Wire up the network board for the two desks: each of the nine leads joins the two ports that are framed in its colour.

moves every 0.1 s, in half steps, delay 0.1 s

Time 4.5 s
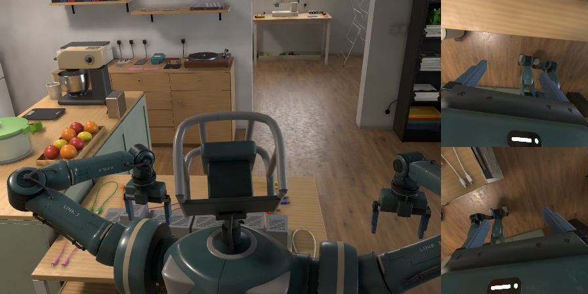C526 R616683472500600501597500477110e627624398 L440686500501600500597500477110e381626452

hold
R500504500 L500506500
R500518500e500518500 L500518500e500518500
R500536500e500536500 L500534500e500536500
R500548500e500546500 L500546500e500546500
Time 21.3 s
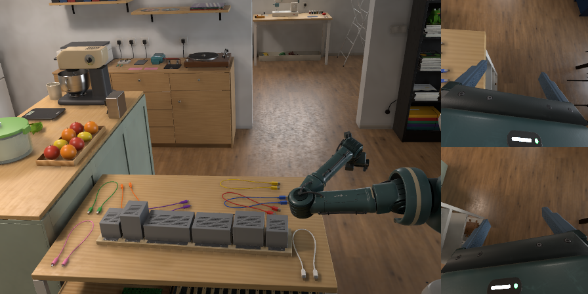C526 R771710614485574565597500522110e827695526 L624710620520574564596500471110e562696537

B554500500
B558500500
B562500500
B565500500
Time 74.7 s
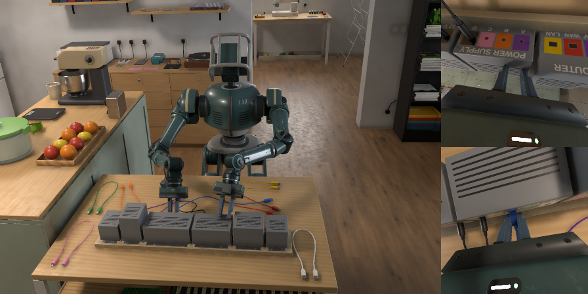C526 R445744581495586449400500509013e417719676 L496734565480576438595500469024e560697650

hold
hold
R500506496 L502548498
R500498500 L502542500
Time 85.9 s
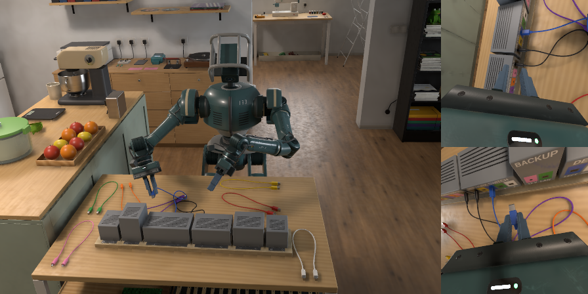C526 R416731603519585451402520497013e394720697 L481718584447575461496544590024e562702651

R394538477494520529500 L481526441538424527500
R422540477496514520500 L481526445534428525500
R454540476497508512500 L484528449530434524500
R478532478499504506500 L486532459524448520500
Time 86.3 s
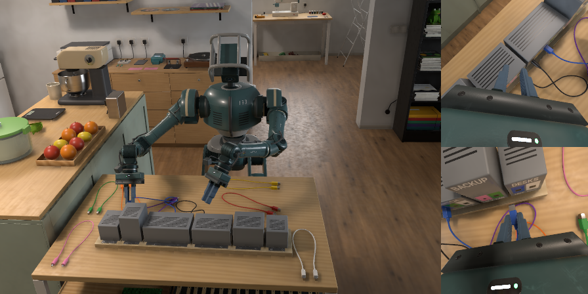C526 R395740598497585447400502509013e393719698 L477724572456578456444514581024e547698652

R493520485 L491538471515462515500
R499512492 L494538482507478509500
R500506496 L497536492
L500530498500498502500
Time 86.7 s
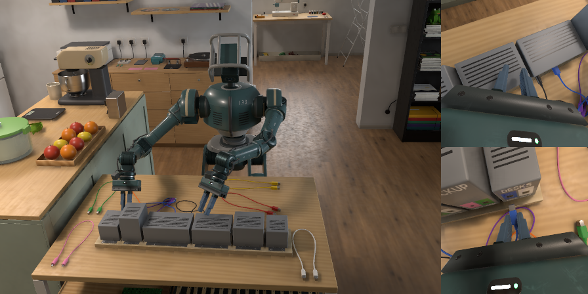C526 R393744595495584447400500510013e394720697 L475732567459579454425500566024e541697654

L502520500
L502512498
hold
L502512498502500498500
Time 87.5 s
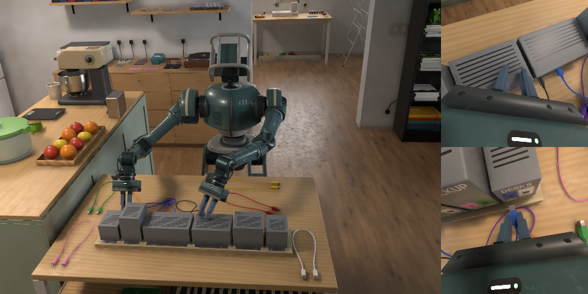C526 R393744595495584447400500510013e395720696 L475735567459578453425500566024e541698654

R498512474 L502548498
R496508478 L502558498
R496506480502500500500 L502560498
R496506478
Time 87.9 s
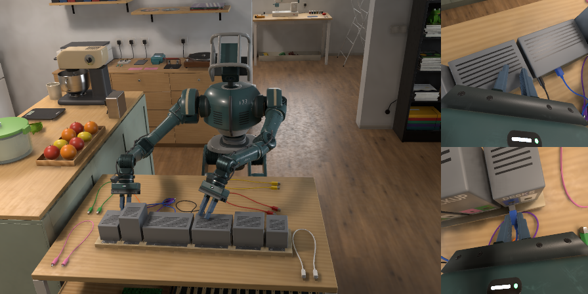C526 R393744591495585447400500509013e397719692 L475735567457576451425500566024e541699654

R496508476
R495508470
R497508468
R496508474
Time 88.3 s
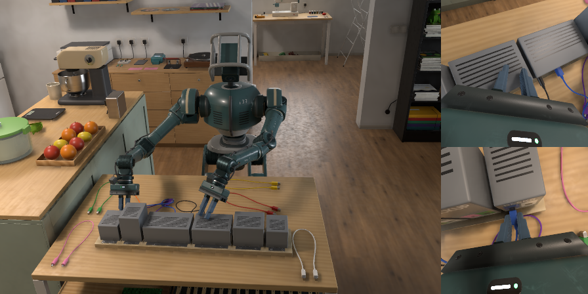C526 R393744588495585448400500509013e399717689 L475735567457576451425500566024e541699654

R496508474
hold
hold
R499504490
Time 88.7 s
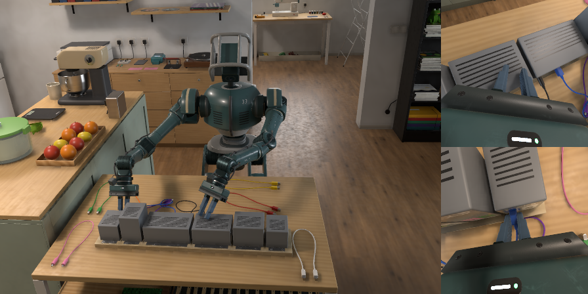C526 R393744587495586449400500509013e399717688 L475735567457576451425500566024e541699654

R500502498498500500510
R500502500498500500509
hold
hold
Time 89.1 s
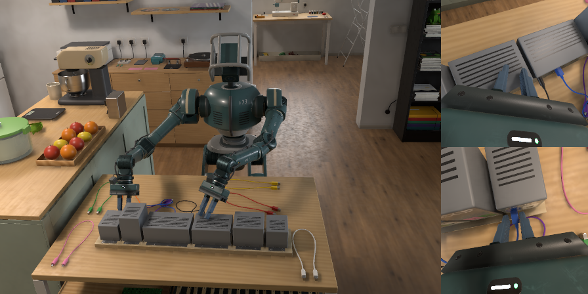C526 R393743588495585447400500509022e399717689 L475735567457576451425500566024e541699654

R498506494
R500500498 L502554498
R500494502 L502544500
R505482512502498500500 L504524502
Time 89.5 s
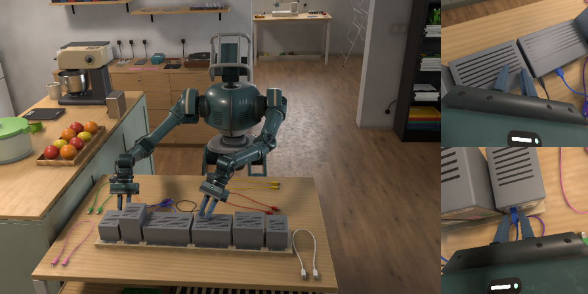C526 R393742589495585447400500509022e398717690 L475735567458577452425500566024e542699654

R516470521504496502503 L506502505
R542466527506490503500 L517480513e527496490
R570470526511484507500 L530458520
R603482525515476511500 L551454530
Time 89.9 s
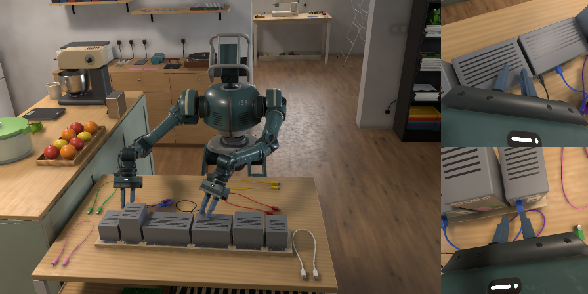C526 R401735594496587451400496502025e396716691 L479730569459579453424500566024e547699652

R626494521519470512500 L572472540
R638500518521466512500 L599490552
R642502518521464512500 L614498561
R640502520521464510500 L620504564
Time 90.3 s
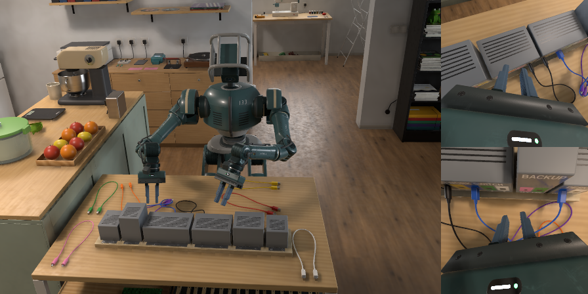C526 R429734598497593463403488478025e405716682 L498726579459578453424500565024e571709654

R642500520521464508500 L620504564
R640500520521464508500 L622504564
R642500520521464508500e570474450 L620504562
R642500520519464506500e562454451 L607504555
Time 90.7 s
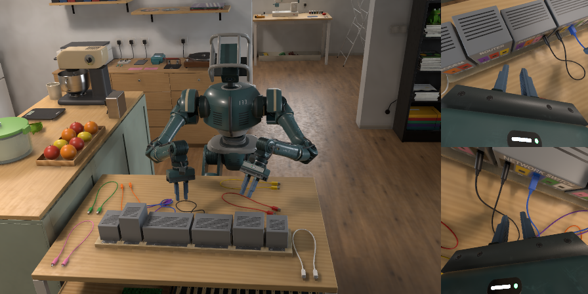C526 R460734603498597477414487451025e420713671 L523726592459578453424500565024e595716664

R640500520518464502500e564442450 L590502547502502498500
R640500520520462500500e579448457 L563502533
R638498518520464500500 L540502521
R626498517518466500500 L519502510
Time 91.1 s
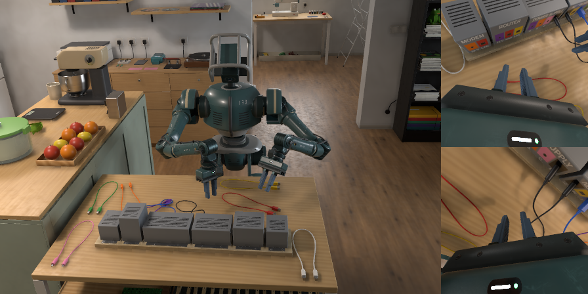C526 R489734607500600491430493428025e437703662 L537726600459579454425500566024e608716672

R608500517514470501500
R577500512510480499500
R549500506506488499500
R522500502502494500500
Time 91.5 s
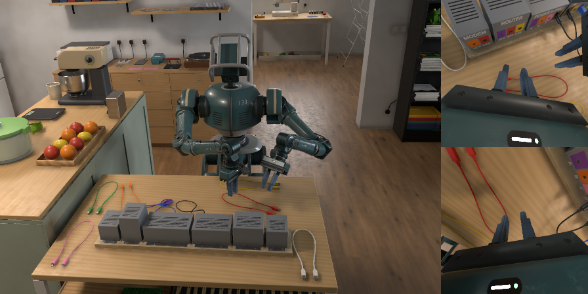C526 R507734610499600499443499418025e453699660 L538727600460579454425500566024e609716673

hold
hold
hold
B500503500
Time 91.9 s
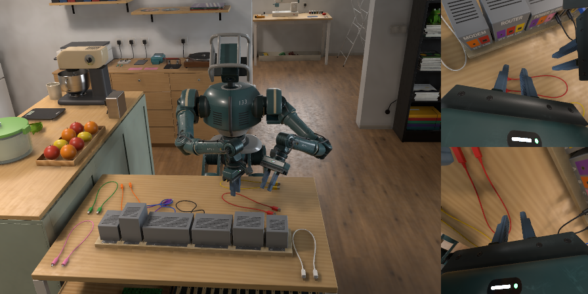C526 R508734610499600499444499417025e454699660 L538727600460579454425500566024e609716673

B500508500
B500514500
B500519500
B500524500
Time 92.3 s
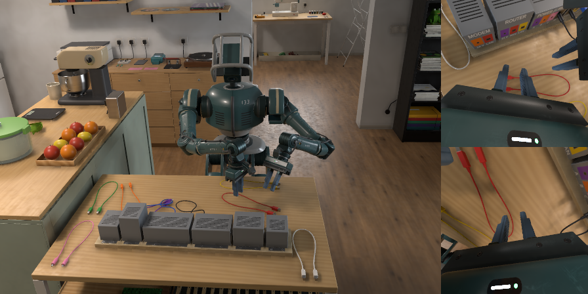C526 R513734609500600499444499417025e459699660 L543727600460579454425500566024e614716672

B500528501
B500532501
B500534501
B500535500
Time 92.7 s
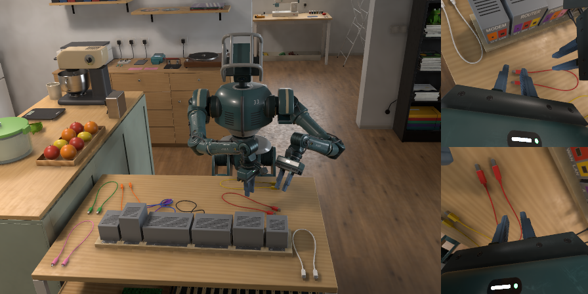C526 R526734608500600499444499417025e472699659 L557727599460579454425500566024e627716671

B500536500
B500537500
B501536501
B501534501
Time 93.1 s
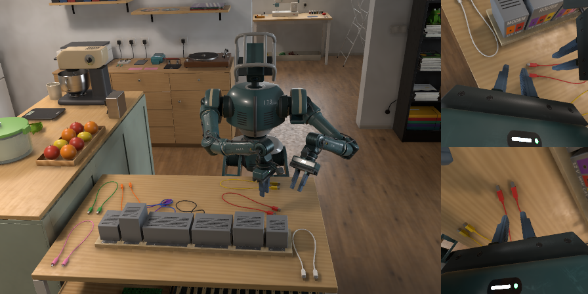C526 R542734607499600499444499417025e488699657 L572727598460579454425500566024e643716670

B500531500
B500528500
B500524500
B500519501
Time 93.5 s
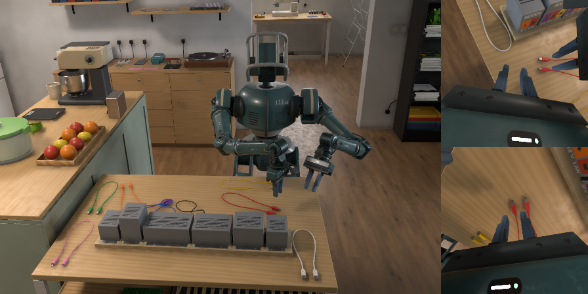C526 R554734606499600499444499417025e500699656 L585727596460579454424500566024e655716669

B500513500
B500508500
hold
hold
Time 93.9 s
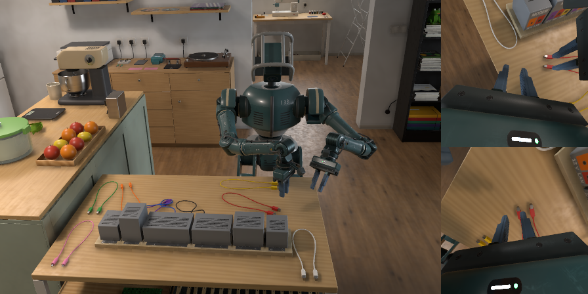C526 R558734605499600499444499417025e504699656 L589727596460579454424500566024e659716669

hold
hold
hold
R494514498
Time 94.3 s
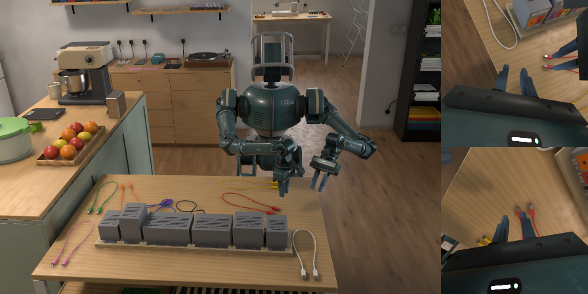C526 R558734605500600499444499417025e504699656 L589727596460579454424500566024e659716669

R488532499
R484554497502502500500
R486568497
R490572499
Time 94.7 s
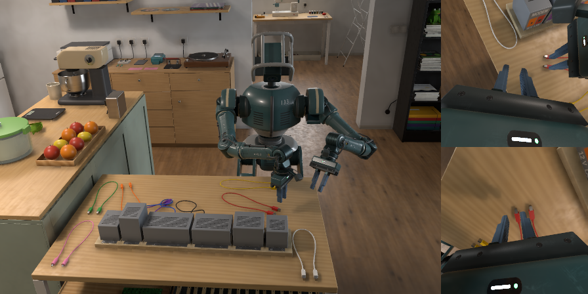C526 R555744605500600500443500418025e502704657 L589727596460579454424500566024e659716669

R496566500
R500550500
R500532500500502500500
hold
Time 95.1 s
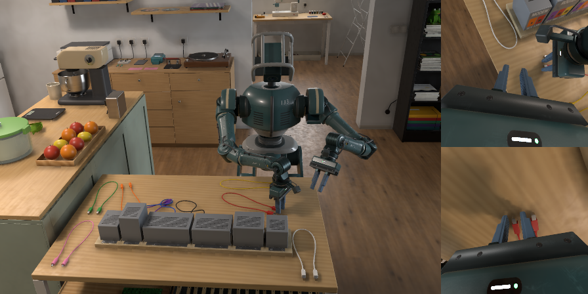C526 R555755605500600500443500418025e502709659 L589727596460579454424500566024e659716669

hold
R500502500
R500502500500500500475
hold
hold
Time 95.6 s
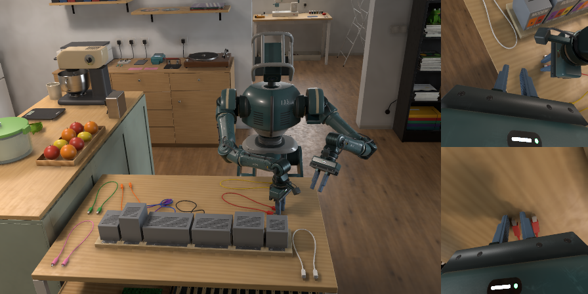C526 R554755604500600500443500418015e502709659 L589727596460579454424500566024e659716669

hold
hold
hold
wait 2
R500492500 L496500500502500502500
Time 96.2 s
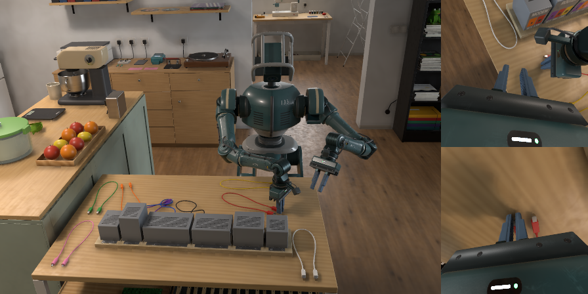C526 R554755605500600500443500418007e502709659 L589727596460579454424500566024e659716669

R500482500 L492498503504500506503
R500464500500500498500 L482494505507498511500
R500450500500502498500 L475492508511498515500
R496444496498514494500 L467490511516498519500
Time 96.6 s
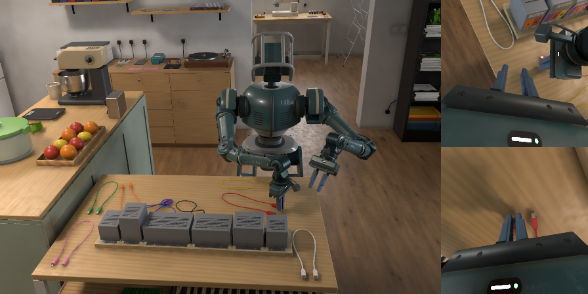C526 R555749605501600500442500418007e501707658 L585726597454578457424491565027e657717668

R494446494495528488500 L465488511518498521500
R489454493492548479500 L461488513520496522500
R485464491492564471500e445522510 L461488513520496524500
R481470489493572464500 L461488513520498524500
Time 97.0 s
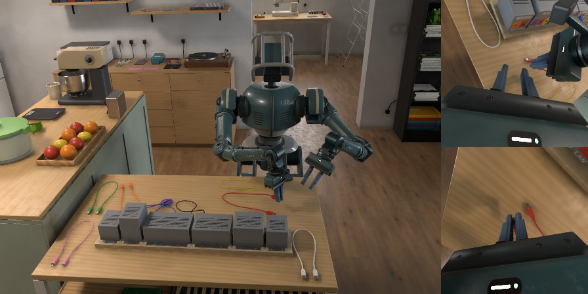C526 R553739603514599492420507441007e493708659 L577723600443575467426470560027e653719666

R481472489495576460500 L461488511520498522500
R481472487500576456500 L461488513522498520500
R481472487504574452500 L461488513522498520500
R481472487508572447500 L463488513522500520500
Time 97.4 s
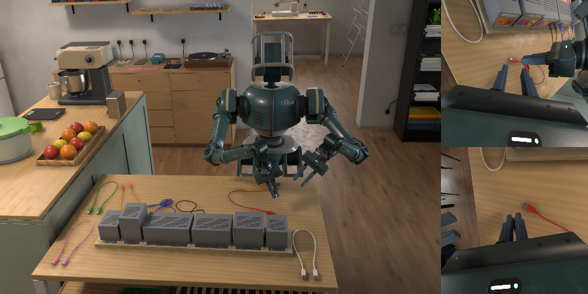C526 R549733601537590477407536490007e483718665 L569720602432569477431450552027e648721664

R481472489512568447500 L461488513522500520500
R481472489514560451500 L461492509522500518500
R485476491514550455500 L460498507517498517500
R489484493509536467500 L462504505513498513500
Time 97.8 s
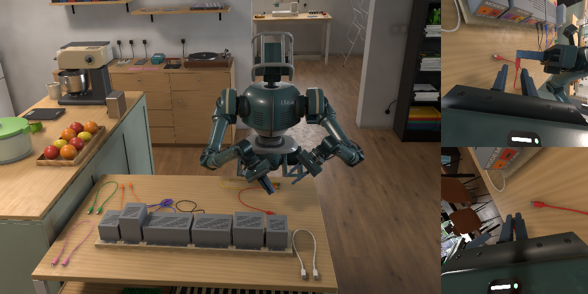C526 R545727599555575464432566532007e479728672 L560719605423562486439433543027e642723663

R494492496506522479500 L466508503509500507500
R498496498503510492500 L476510500504500504500
L486508499
R500498500500500500500 L492506501
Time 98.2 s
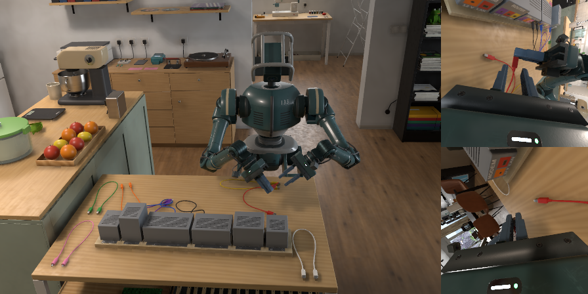C526 R544725598558571460442571540007e479730674 L555721605420559489442429540027e639725662

R500500502
hold
hold
hold
L490508499502502500500
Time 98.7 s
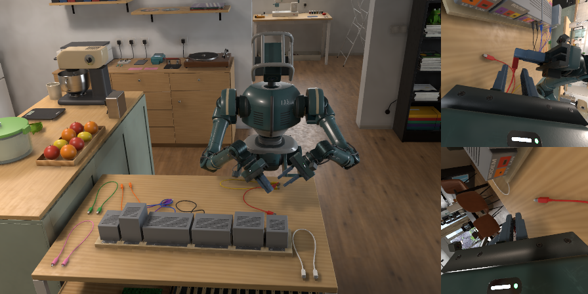C526 R544725599558571460442571540007e479730674 L554721605420559489442429540027e639725662

L478516498504502498500
L466524497
L460528497504500498500
L466526499
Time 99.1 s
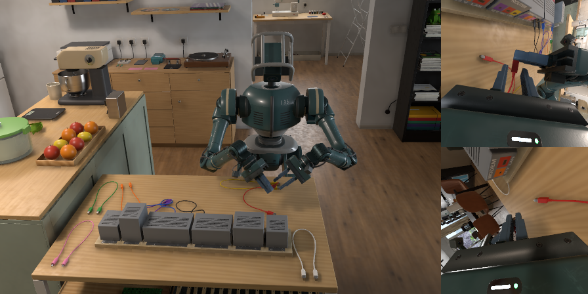C526 R544725599558571460442571540007e479730674 L548726604421561491441429539027e634726661

L478514498
L492508499
hold
hold
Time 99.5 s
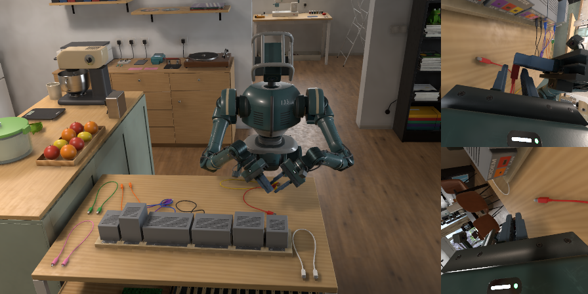C526 R544725599558571460442571540007e479730674 L545728604421561491441429538027e632726661

L500498500500500500472
hold
hold
hold
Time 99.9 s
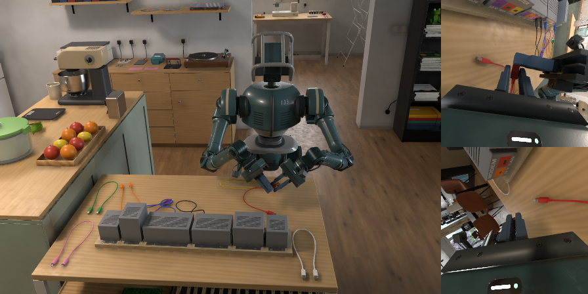C526 R544725599558571460442571540007e479730674 L545728604421561491441429538013e632726661

hold
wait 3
R500500500500500500518
hold
hold
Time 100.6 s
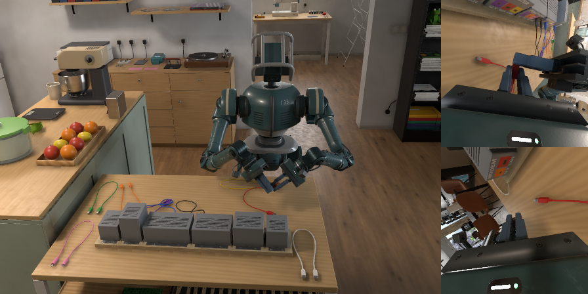C526 R544725599558571460442571540012e479730674 L545728604421561491441429538012e632726661

hold
hold
hold
R498498500
R494496498
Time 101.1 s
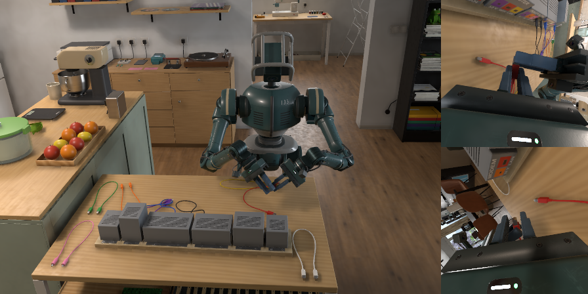C526 R544725599558571460442571540025e479730674 L545728604421561491441429538012e632726661

R488490499 L498502498498498498500
R480484500 L497504492497496492500
R470478498498500502500 L499510482493490483500
R459474495498500504500 L498516470488482473500
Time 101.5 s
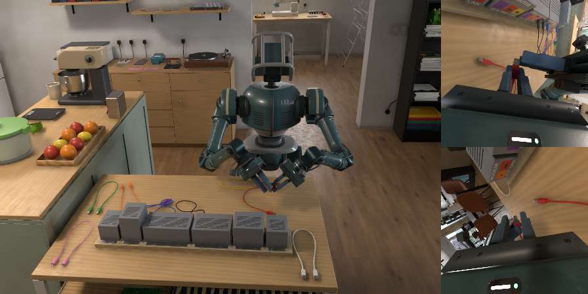C526 R540722598558571460441570540025e477729674 L545729602426566487435434538012e631725660

R445474486495500514500 L497524460483474461500
R430478474490502529500 L496528450480468451500
R416486457483502543500 L498528446478466448500
R407500439482500556500 L500526446478466448500
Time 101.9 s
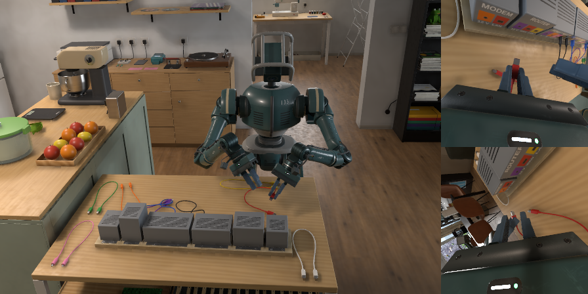C526 R526718593543578454429561536025e471721671 L544735593456582464411465529012e624718654

R404514423483500564500 L500526448480468451500
R407526411485500567500 L498530450483472459500
R414532409487500567500 L498534456488480471500
R425536418491500561500 L499536462493490483500
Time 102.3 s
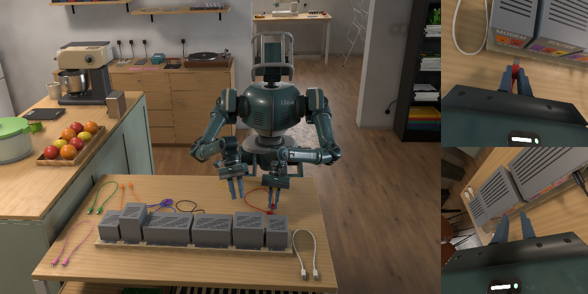C526 R506722575504583445408525531025e470710665 L544741582490585448401496512012e611711650

R443538434492500549500 L500530472495496492500
R462540457495500533500 L499520484
R480540476497500518500 L497510492
R493538491 L498504496
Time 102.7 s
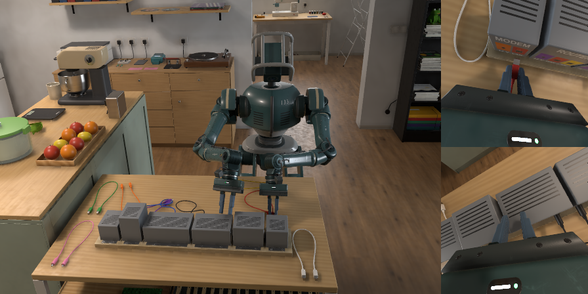C526 R496730565482579442405501531025e474707662 L544746578494584446401500511012e607711650

R500532498 L500502498
R500528500
R500530500
R500532500
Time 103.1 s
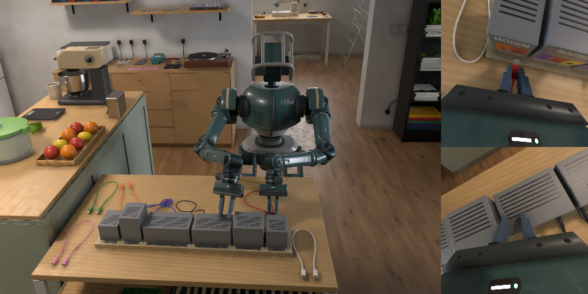C526 R496731564481578440405500530025e474708663 L544745578494584446401500511012e607711650

hold
R500532500504502498500
hold
hold
hold
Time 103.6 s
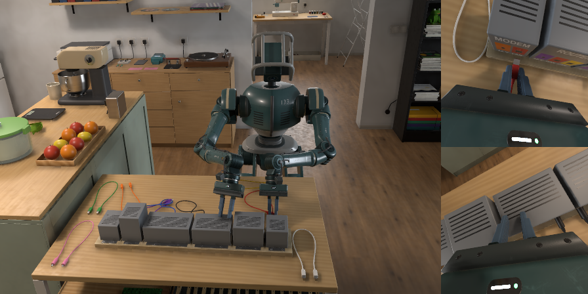C526 R496731564480577440405499531025e475709663 L544746578494584446401500511012e607711650

hold
L498504494
hold
L498504496
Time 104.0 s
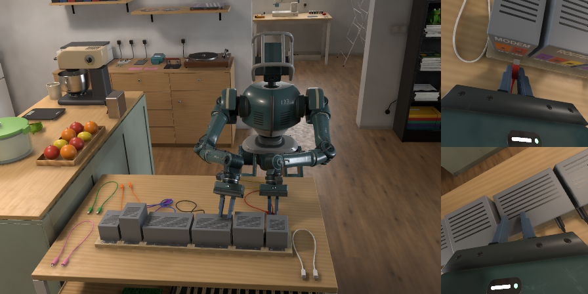C526 R496731564480577440405499531025e475709663 L544746578494584446401500511012e607711650

hold
hold
R500538500 L495508490502498500500
R500544500 L495512484
R500550502 L494508480
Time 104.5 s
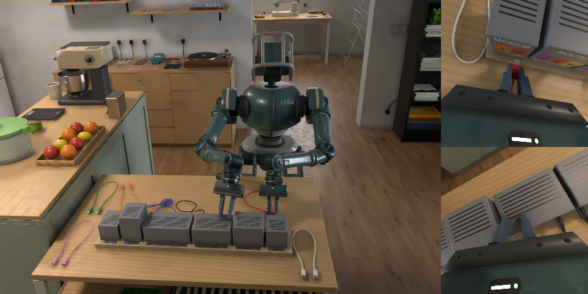C526 R496731564479577439405499531025e475709663 L543746577495584447400500510012e605711650

R500554502 L496506478
R500556502 L496504478
L496506480
L496504480
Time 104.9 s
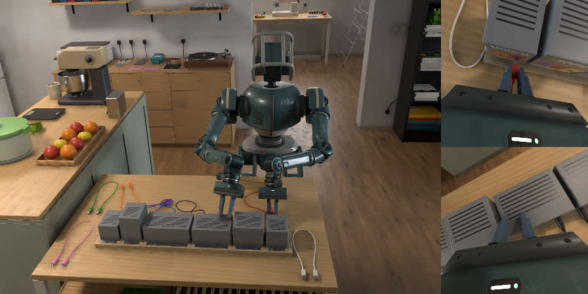C526 R496731564479576438405499531025e474709663 L543747574495584447400500510012e602709650

L496504478
L498504474
L498502474
L498502476
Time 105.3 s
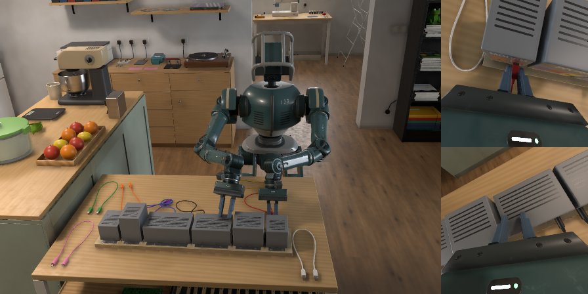C526 R496731564479576438405499531025e474709663 L543747572495585448400500510012e600707650

hold
hold
L499504490
L500504496496500500510
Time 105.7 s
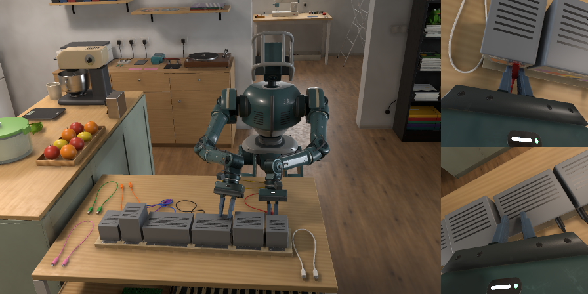C526 R496731564479576438405499531025e474709663 L543747571495585448401500510012e600707650

L500504498498500500509
hold
hold
L498506496
